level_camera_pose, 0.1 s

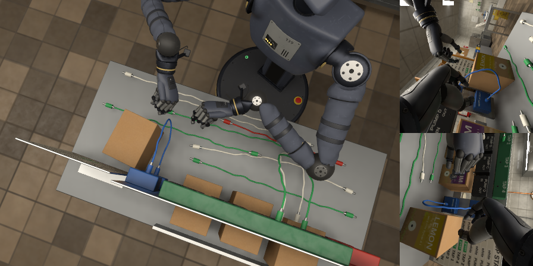R -166 1075 270, -61 68 -41, 56 0 -83, 14, tips 15 26 124, 15 68 126, 7 43 74, -10 40 66, -21 39 59. L -27 1147 226, -57 62 -54, 82 50 -29, 13, tips 15 -27 124, 16 -67 125, 6 -43 74, -10 -40 66, -21 -39 59. Base. Camera 1345, -2 99 16, 100 2 0
R459769317439568459556500417014t500500500i500500500m500500500r500500500l500500500 L493787307443562446582550471013t500500500i500500500m500500500r500500500l500500500 B500500500

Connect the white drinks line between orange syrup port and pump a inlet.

R457772321434568469542500409014r500501499 L494784310443562446582550471014i500501500
